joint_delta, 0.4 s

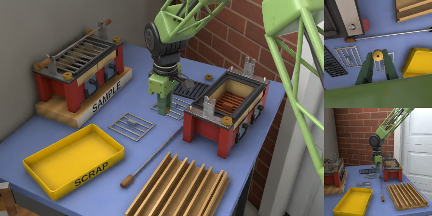R joints -6 42 94 0 44 -37, 903 84 100, 0 0 -100, -68 74 0, 24. Torso joints 560. Base. Camera 65 416 797, 74 -29 -60, -35 -94 1

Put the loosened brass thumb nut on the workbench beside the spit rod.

R486548499501452636476 B500500500
